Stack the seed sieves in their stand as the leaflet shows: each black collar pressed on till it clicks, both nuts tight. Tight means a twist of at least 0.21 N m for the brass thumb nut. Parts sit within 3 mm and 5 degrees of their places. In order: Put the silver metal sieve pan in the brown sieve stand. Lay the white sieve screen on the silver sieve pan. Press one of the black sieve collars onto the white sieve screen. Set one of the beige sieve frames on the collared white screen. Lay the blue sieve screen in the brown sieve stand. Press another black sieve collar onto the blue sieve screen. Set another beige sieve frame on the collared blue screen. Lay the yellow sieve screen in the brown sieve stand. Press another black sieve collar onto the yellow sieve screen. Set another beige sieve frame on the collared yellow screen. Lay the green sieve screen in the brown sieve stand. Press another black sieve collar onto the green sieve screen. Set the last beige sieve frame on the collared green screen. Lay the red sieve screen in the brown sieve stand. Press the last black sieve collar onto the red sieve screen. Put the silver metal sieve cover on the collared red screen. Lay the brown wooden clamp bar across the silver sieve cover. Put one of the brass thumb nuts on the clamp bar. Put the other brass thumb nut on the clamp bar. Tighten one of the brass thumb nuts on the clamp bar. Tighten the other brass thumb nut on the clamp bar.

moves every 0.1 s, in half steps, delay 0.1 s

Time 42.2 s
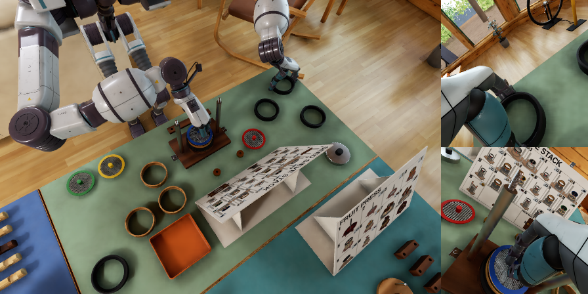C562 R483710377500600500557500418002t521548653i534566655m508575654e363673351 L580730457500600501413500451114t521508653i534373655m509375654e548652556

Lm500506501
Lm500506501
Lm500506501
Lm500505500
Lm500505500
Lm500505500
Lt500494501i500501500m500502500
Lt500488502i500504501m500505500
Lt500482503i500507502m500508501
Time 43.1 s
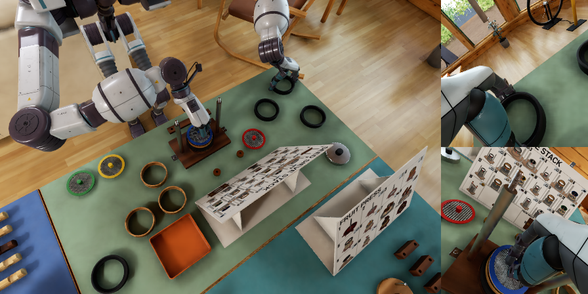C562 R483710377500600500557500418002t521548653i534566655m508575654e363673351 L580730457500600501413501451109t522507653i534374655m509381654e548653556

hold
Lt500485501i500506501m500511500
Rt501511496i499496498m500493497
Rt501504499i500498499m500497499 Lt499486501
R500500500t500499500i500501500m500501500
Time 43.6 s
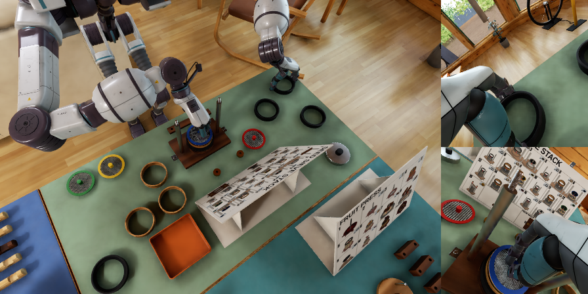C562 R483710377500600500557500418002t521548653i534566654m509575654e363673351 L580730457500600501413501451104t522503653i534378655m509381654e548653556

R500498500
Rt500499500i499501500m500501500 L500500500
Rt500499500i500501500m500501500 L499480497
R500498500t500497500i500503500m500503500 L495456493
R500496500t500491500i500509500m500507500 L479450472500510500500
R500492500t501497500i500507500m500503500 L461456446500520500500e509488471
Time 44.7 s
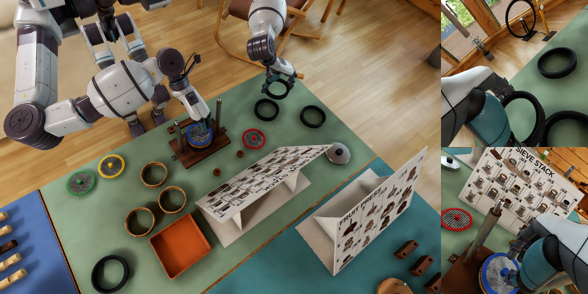C562 R482696376500600500560500420026t521537653i534579654m509586654e363667350 L566716437500600501404500472104t522503653i534378655m509381654e551649543

R473406466502468501500t500488500i500511500m500511500e447454489 L444476411499526502500
R470422456500464500500t500489500i500511500m500511500 L445476410500524500500
R469440446500462500500t500488500i500511500m500511500 L448476409500524500500
R469466432503462499500t500488500i500511500m500511500 L450476410497524501500e501488425
R469492421503462499500t500488500i500511500m500512500e432514499 L449476412497524501500e496482425
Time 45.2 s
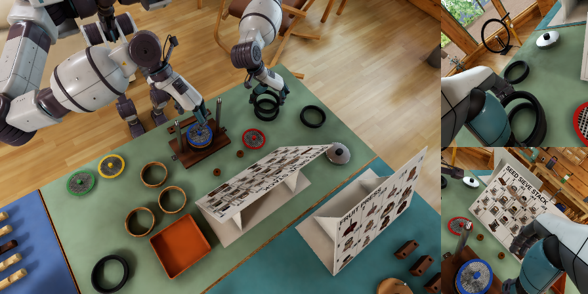C562 R475673367499600499581500441060t521520654i534597655m509603654e350656347 L551709413500600501400500496104t522503653i534378655m509381654e554646522

R471520413503462499500t500489500i500511500m500511500e435524502 L449474412500522500500e496482422
R473538409501464498500t500489500i500511500m500511500 L445472410499522502500e490482419
R474562412500464500500t500489500i500511500m500511500 L443478413499526502500e489488425
R478570417500464500500t500488500i500511500m500511500 L442476415498528499500e488486431
R483582424500464500500t500489500i500511500m500509500 L437478421498530499500e486488435
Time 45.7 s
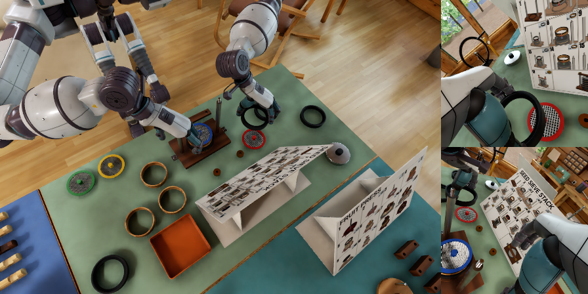C562 R468678344500600500596500474095t521502654i534614655m509621654e335662348 L536702388500600501402499519104t522503653i534378655m509381654e552641500

R485582429501466498500t501492499i500506500m500506500 L431478427497532501500e485488441
R485590437500466500500i500504500 L428488441499534502500e486494451
R488592440500468500500 L428492453499536502500e490498465
R490592444500472500500 L427498466497538501500e494500478
R488594448500478500500m500499500 L427504480497538501500e494500483
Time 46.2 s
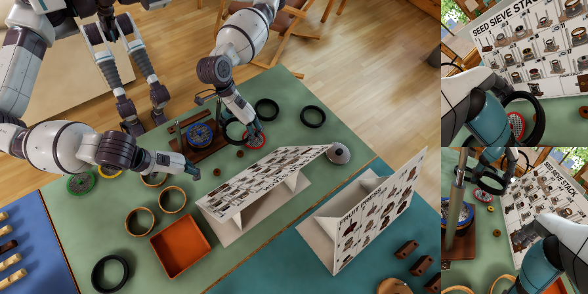C562 R464701325500600501600500506117t522491653i534626655m509630655e332674349 L518698370500600501412500548104t522503653i534378655m509381654e548639485

R490574456498486499500m500498500 L425504490497536501500e495500488
R493558468498492499500m500497500 L421510502499536502500e498504495
R496532482m500497500 L416518519499534502500e502512501
L415524533499532502500e501510503
R500500500 L432526540499522502500
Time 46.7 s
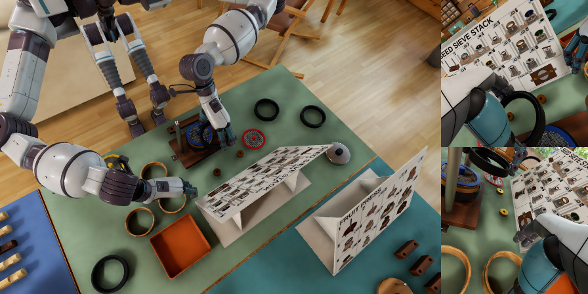C562 R461720315500600501598500519116t522490653i534626655m509628655e335682351 L496700368501600500434500575104t522503653i534378655m509381654e547639481

L454520536499510502500
L477512524
L493504508
L500502500
hold
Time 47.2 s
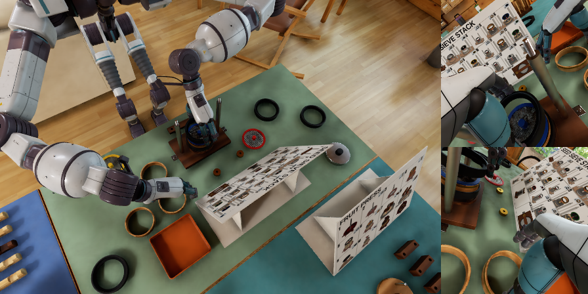C562 R461720315500600500598500519116t522490653i534626655m509627654e335682351 L485704375501600500442501581104t522503653i534378655m509381654e547641483

L499502502502500501500
R497504498 L499514502
R493510496 L498528503
R493516496 L499528502
R497518498 L500518500
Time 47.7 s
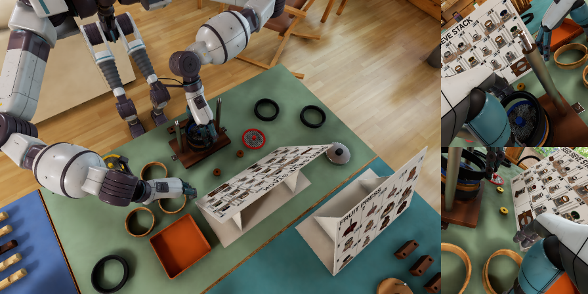C562 R461721314500600500598500519116t522490653i534626655m509627654e334682351 L485708375500600501442500581104t522503653i534378655m509381654e547643482

R500520500 L499514502
R500522500t500504501i500499500m500499500 L499514502e502502501
R500518500t500507501i500496500m500495500 L500512500e502500501
R500510500i500496500 L500510500e500504500
R500502500i500496500m500495500 L500508500e500504500
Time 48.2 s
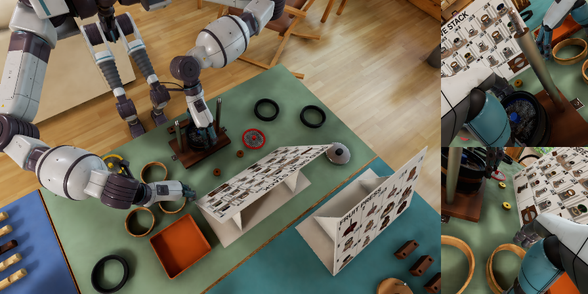C562 R460726314500600500598500519111t522493653i534624655m509625654e334685352 L485712375500600501442500581104t522503653i534378655m509381654e547645482

Rt499503500i500496500m500495500 L500510500e502504501
Ri500496500m500495500 Li499503501e502504501
Rt500503500i500496500m500495500
Ri500496500m500495500
Rt500502500i500496500m500495500
